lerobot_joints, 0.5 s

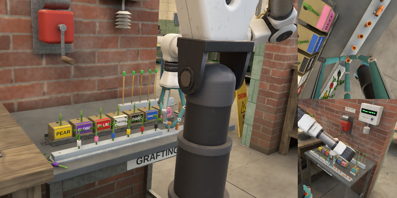R joints 48 51 -91 127 47 -80 -106, 367 -161 33, 0 0 -100, -99 -11 0, 6, tips 0 -9 199, 10 6 200, -7 4 199. Torso joints 463. Camera -446 414 401, 83 -49 -27, -50 -86 5
{"j1.pos": 47.7, "j2.pos": 51.1, "j3.pos": -91.5, "j4.pos": 126.7, "j5.pos": 47.2, "j6.pos": -79.8, "j7.pos": -106.4, "grip.pos": 4, "thumb_x.pos": 0.0, "thumb_y.pos": -8.5, "thumb_z.pos": 199.0, "index_x.pos": 10.0, "index_y.pos": 6.3, "index_z.pos": 199.6, "middle_x.pos": -7.5, "middle_y.pos": 4.2, "middle_z.pos": 199.3, "t1.pos": 462.5}

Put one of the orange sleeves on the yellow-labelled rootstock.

{"j1.pos": 57.5, "j2.pos": 45.2, "j3.pos": -87.1, "j4.pos": 133.7, "j5.pos": 59.2, "j6.pos": -91.4, "j7.pos": -98.9, "grip.pos": 0, "thumb_x.pos": 0.0, "thumb_y.pos": -1.3, "thumb_z.pos": 196.9, "index_x.pos": -1.6, "index_y.pos": -1.4, "index_z.pos": 195.1, "middle_x.pos": 1.5, "middle_y.pos": -0.8, "middle_z.pos": 195.4, "t1.pos": 462.3}
